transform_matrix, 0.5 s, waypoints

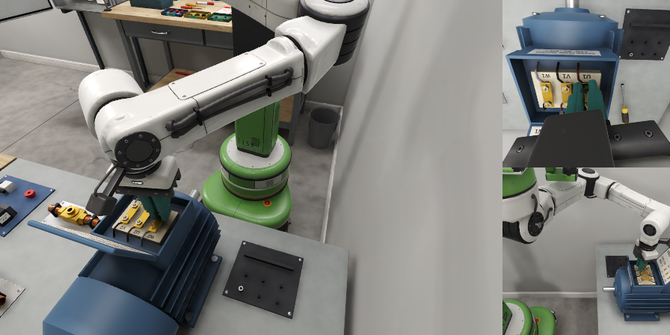R 732 135 258, 0 1 -100, -31 95 0, 9. Base. Camera 928 402 664, -64 -27 -71, -39 92 0
matrix: -0.952 -0.306 0.003 0.732 -0.306 0.952 0.006 0.135 -0.004 0.005 -1.000 0.258; gripper: 0.009
base: 0.000 0.000 0.000

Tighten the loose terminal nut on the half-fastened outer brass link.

matrix: -0.999 -0.036 -0.002 0.731 -0.036 0.999 0.004 0.135 0.002 0.004 -1.000 0.259; gripper: 0.024
